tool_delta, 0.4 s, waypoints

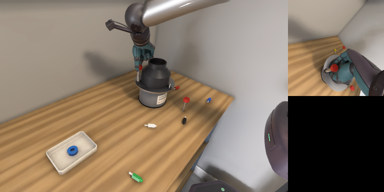R 3 289 622, 0 100 1, 25 -1 97, 20, tips 15 22 124, 15 71 126, 6 44 74, -10 40 66, -21 39 59. Base. Camera 483, 5 58 81, 100 -8 0

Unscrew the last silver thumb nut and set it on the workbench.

R500498501499499587500t500500500i500499499m500499499r500500500l499500499 B500500500
